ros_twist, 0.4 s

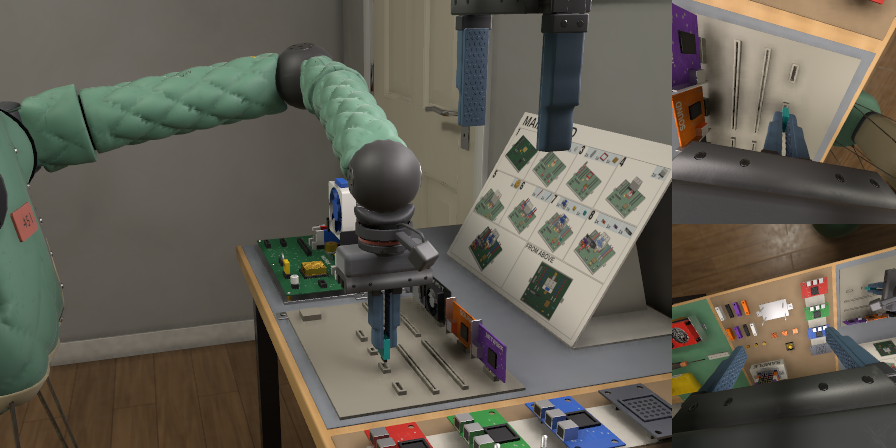R 577 -591 362, 0 0 -100, 0 100 0, 110. L 593 -266 45, 0 0 -100, -100 0 0, 7. Base. Camera 324 -1054 435, 25 93 -28, 96 -26 -2

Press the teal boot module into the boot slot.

right_twist: {linear: {x: 0.000, y: 0.002, z: 0.001}, angular: {x: 0.00, y: 0.00, z: 0.00}}
right_gripper: {position: 0.110}
left_twist: {linear: {x: -0.007, y: 0.194, z: 0.028}, angular: {x: 0.00, y: 0.00, z: 0.00}}
left_gripper: {position: 0.000}
cmd_vel: {linear: {x: 0.000, y: 0.000}, angular: {z: 0.000}}
